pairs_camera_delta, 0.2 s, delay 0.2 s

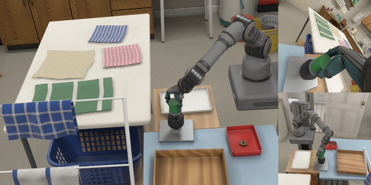R 151 53 1704, 10 80 59, -69 -37 63, 45, tips 14 9 105, 18 67 105, 3 66 105. Base. Camera 1221, -10 -80 -59

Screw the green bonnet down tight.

position x=+2 y=+0 z=+0 rotation rx=+3.6 ry=+27.8 rz=+20.6 grip=-13 thumb thumb_x=+0 thumb_y=+0 thumb_z=+0 index index_x=+1 index_y=+0 index_z=+0 middle middle_x=-1 middle_y=+0 middle_z=+0 | base forward=+0 left=+0 turn_left=+0.0
